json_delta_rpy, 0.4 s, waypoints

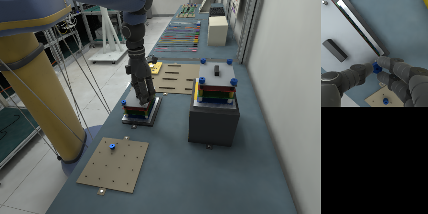R 525 -434 122, -2 -4 -100, 50 -87 2, 6, tips 0 -14 176, 15 14 178, -15 15 178. Base. Camera 570 -1029 538, 3 78 -62, 99 -10 -7

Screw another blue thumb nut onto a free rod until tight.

{"arm": {"position": {"x": 2.2, "y": 1.8, "z": -8.0}, "rotation": {"roll": -0.2, "pitch": 0.2, "yaw": 0.0}, "grip": 0.00, "thumb": {"thumb_x": 0.0, "thumb_y": 6.8, "thumb_z": -2.8}, "index": {"index_x": 0.0, "index_y": -4.8, "index_z": -1.3}, "middle": {"middle_x": 0.0, "middle_y": -6.7, "middle_z": -2.2}}, "base": {"forward": -0.1, "left": -0.1, "turn_left": 0.0}}
